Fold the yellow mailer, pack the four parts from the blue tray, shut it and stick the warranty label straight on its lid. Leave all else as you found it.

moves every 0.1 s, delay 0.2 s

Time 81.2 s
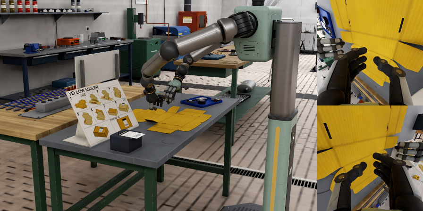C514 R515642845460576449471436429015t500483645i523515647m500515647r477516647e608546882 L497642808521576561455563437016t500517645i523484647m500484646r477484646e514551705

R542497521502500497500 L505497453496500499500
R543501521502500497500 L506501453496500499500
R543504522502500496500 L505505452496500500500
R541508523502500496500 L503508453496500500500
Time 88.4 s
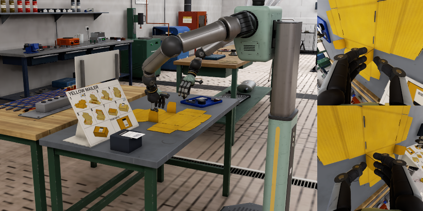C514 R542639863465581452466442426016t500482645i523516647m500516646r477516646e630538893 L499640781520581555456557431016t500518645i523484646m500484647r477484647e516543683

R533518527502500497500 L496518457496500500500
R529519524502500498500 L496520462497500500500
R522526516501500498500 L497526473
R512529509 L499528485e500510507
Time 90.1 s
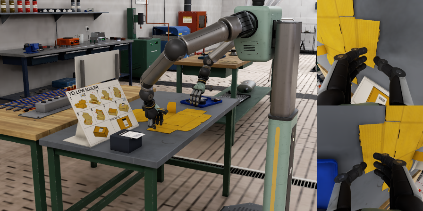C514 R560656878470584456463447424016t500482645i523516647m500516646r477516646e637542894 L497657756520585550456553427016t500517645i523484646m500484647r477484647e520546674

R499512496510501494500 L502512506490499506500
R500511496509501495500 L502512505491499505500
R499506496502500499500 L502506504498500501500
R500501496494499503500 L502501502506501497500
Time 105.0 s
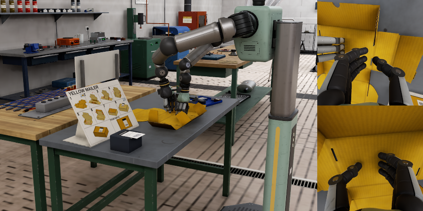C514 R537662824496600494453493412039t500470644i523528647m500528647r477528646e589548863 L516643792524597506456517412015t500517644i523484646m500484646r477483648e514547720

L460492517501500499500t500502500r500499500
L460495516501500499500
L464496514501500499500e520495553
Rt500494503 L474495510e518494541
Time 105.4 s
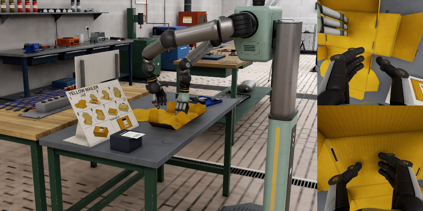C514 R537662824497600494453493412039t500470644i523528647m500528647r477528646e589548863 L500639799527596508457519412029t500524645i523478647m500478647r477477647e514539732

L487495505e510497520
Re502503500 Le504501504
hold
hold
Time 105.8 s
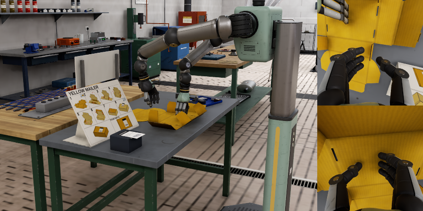C514 R537662824496600494452493412039t500471645i523528647m500528647r477528646e589548863 L491637802528596508457520412029t500524645i523478647m500478647r477477647e520537748

hold
hold
hold
L503500499
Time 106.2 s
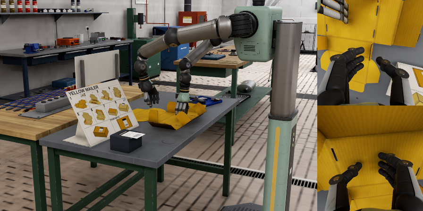C514 R537662824496600494453493412039t500471645i523528647m500528647r477528646e589548863 L491638802528596508457520412029t500524645i523478647m500478647r477477647e520537748

hold
hold
Rt500494501
hold
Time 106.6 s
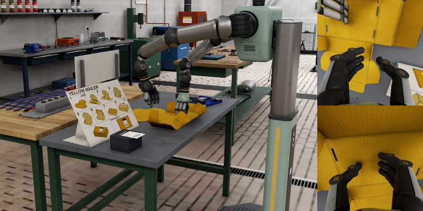C514 R537662824496600494452493412039t500471645i523528647m500528647r477528646e589548863 L491638802528596508457520412029t500524645i523478647m500478647r477477647e520537747

L501502500
Rt500495502 L503510501
Rt500495502 L505518501
L506522502500501500500
L505522502t500498500i500502500m500502500r500503500
Rt500495502 L506522502t500495500i500505500m500505500r500505500
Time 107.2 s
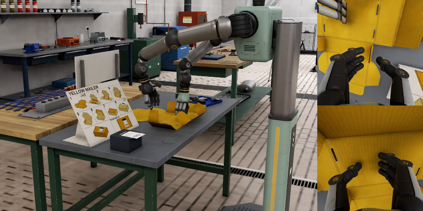C514 R537662824496600494452493412039t500471645i523528647m500528647r477528646e589548863 L492643803528596508457520412029t500524645i523478647m500478647r477477647e523542751

L505518501501501501500r500506500
Rt500495502 L503509500t500496500i500505500m500505500r500506500
L501502499t500496500i500505500m500505500r500506500
Lt500496500i500505500m500505500r500506500
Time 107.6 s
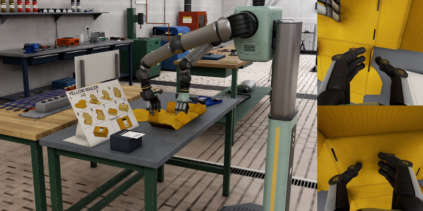C514 R537662824496600494453493412039t500471645i523528647m500528647r477528646e589548863 L494652804528596508455520413021t500520645i523482647m500482647r477482647e527548754

Lt500496500i500505500m500505500r500506500
Lt500496500i500505500m500505500r500506500
Lt500496500i500505500m500505500r500506500
Lt500496500i500505500m500505500r500506500
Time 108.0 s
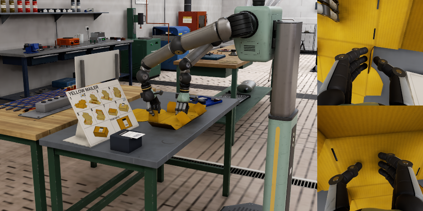C514 R537662824496600494453493412039t500471645i523528647m500528647r477528646e589548863 L493652804527596508455521413012t500516645i523487647m500486647r477488647e528548755

Lt500496500i500505500m500505500
Lt500496500i500505500m500505500
Lt500495498i500503499m500503499r500504498
Lt500486493i500506496m500506496r500509495
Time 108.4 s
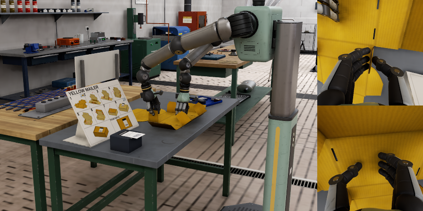C514 R537662824496600494452493412039t500471645i523528647m500528647r477528646e589548863 L493652804527596509455521413002t500512645i523493647m500493647r477494648e527548754

L504502497t500478488i500510494m500510494r500514493
Rt500496502 L506503496501499503500t500478487i500510494m500511494r500514493
L508501495502500505500t500478488i500511495m500511495r500515493
Rt500495502 L508499495503500506500e481502460
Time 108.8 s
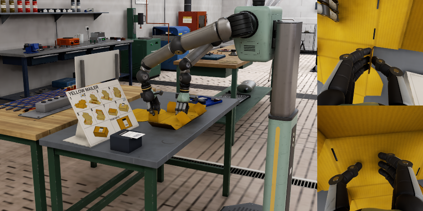C514 R537662824496600494452493412039t500471645i523528647m500528647r477528646e589548863 L493652804527596509455521413000t500510644i523495645m500495645r477495647e527548754

L508499496504500507500e485506461
L509500496504500508500e489509461
L511500495506500512500e490511452
L514500493508500515500e492509447
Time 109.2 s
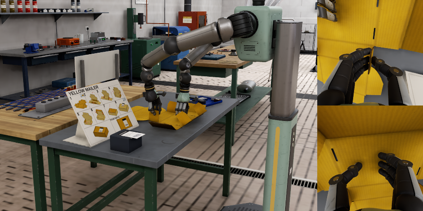C514 R537662824497600494452493412039t500471645i523528647m500528647r477528646e589548863 L495652803518597514454521414000t500510644i523495645m500495645r477495647e518548737

L515501491509501517500
L516503492509501517500
L516505492510500517500
L516506492509500516500
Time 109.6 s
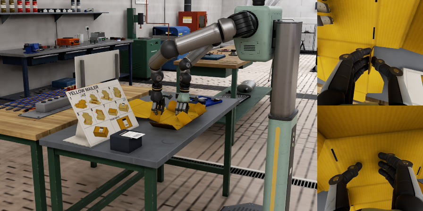C514 R537662824497600494452493412039t500471645i523528647m500528647r477528646e589548863 L499651801494596527448520417000t500510644i523495645m500495645r477495647e515551711

L516508491508501514500
L516511491505501510500
L517513490501500503500
L518517490498500497500
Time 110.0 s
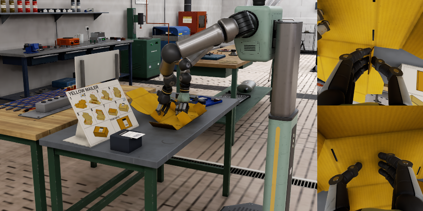C514 R537662824497600494452493412039t500471645i523528647m500528647r477528646e589548863 L504651799475589538444519419000t500510644i523495645m500495645r477495647e516554701

L518521490496501494500
L517525489495501494500
L515527489495500493500e502508507
R501500500 L512526491496500493500
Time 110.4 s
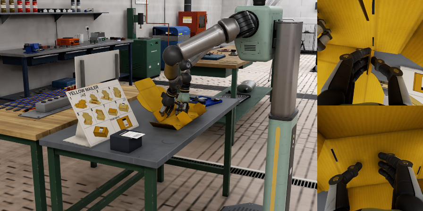C514 R537662824496600494453493412039t500471645i523528647m500528647r477528646e589548863 L509653796474588539444519419000t500508643i523493647m500494646r477495646e518557698

R501480500498501500500 L506519494
R500462500
R499458501498502501500t500502499
R501466502496504499500e506480513
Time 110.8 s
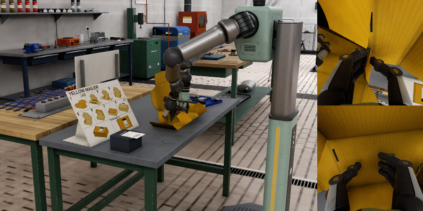C514 R537657824496600493452492413042t500467646i523528647m500528647r477528646e590543866 L513658794478590538445520419000t500506641i523491648m500493646r477494646e518558699

R502477503491508496500t500503499 L501510496
R501484504487511495500t500502499
R502490506486512494500
R503491506486512494500
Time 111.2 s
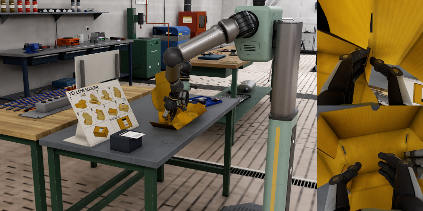C514 R537644824497599486446487417040t500469645i523528647m500528647r477528646e593538871 L513658794478590538445520419000t500506641i523492648m500493646r477494646e518558699

R503493506487512495500
R503493506487512495500
R503494506486512494500
R503495506486512494500
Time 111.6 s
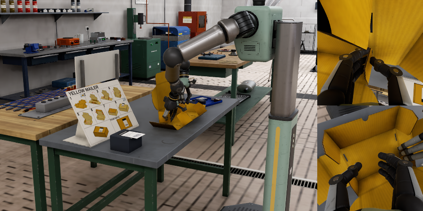C514 R539639827501593464429475434039t500471645i523528647m500528647r477528646e601540878 L513658794478590538445520419000t500506641i523491648m500493646r477494646e518558699

R503495506486512495500
R504496505486512495500
R504496506486512494500
R503497506487512494500
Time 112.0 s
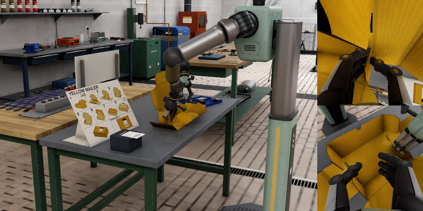C514 R540637829500585447418470451039t500471645i523528647m500528647r477528646e606543881 L513658794478590538445520419000t500506641i523491648m500493646r477494646e518558699

R502498505487512495500
R503499506486512495500
R503500506486512495500
R502501506487512495500
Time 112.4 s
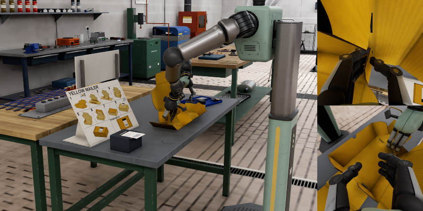C514 R541635831496573431408470474039t500471645i523528647m500528647r477528646e612548883 L513658794478590537445520419000t500506641i523491648m500493646r477494646e518558699

R502501506486512494500
R502501506486512494500
R501503506486512495500
R501503505487512495500
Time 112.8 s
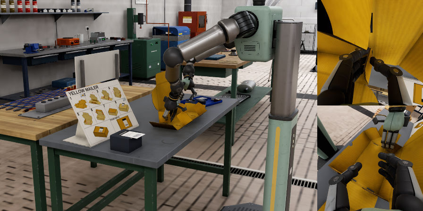C514 R542635834487557419403475497039t500471645i523528647m500528647r477528646e617554883 L513658794478590537445520419000t500506641i523491648m500493646r477494646e518558699

R501504505486512495500
R501503506486512495500
R502503505486512494500
R501503505487512495500
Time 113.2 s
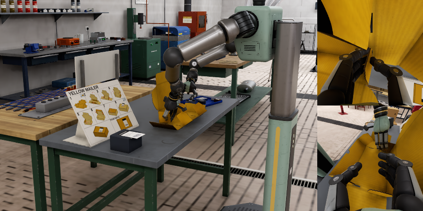C514 R542636837474539411403486522039t500471645i523528647m500528647r477528646e623563881 L513659794478590537445520419000t500506641i523491648m500493646r477494646e518558699

R501503505487512495500
R502503505486513494500
R501503505486513494500
R501503504489510496500
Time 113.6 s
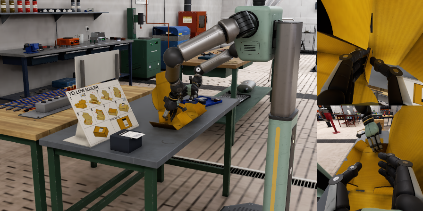C514 R543637839463525411408498538039t500471645i523528647m500528647r477528646e627568879 L513659794478590537445520419000t500506641i523491648m500493646r477494646e518558699

R500501502494505498500
R500500500
hold
hold
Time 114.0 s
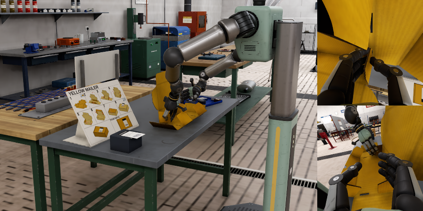C514 R543638841451514414414511550039t500471645i523528647m500528647r477528646e633574877 L513659794478590537445520419000t500506641i523491648m500493646r477494646e518558699

hold
hold
R499500498
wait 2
R500500499
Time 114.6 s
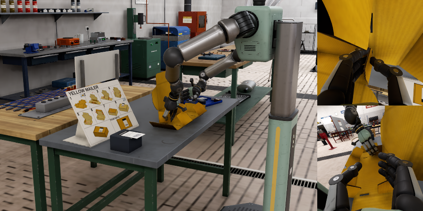C514 R543638841451513414414511550039t500471645i523528647m500528647r477528646e632574876 L513659794478590537445520419000t500506641i523491648m500493646r477494646e518558699

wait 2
R497504499500499500500
R492509500500497500500
R491511499501497500500
R495511498501498500500 Lt500485493i500513494m500511496r500513495
